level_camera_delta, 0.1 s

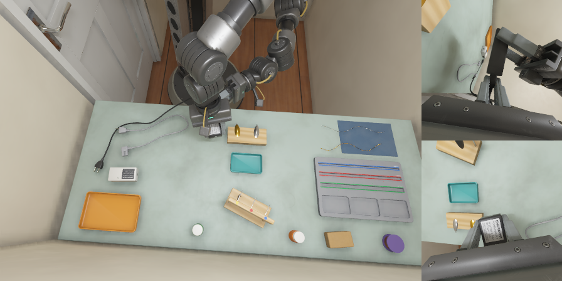R 18 641 256, 14 97 -20, -98 11 -15, 45. L 11 635 348, -81 13 -57, -9 -99 -11, 12. Camera 753, 1 94 33, 100 -1 0

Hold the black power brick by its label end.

R501501502503500501490 L500499502500498499488
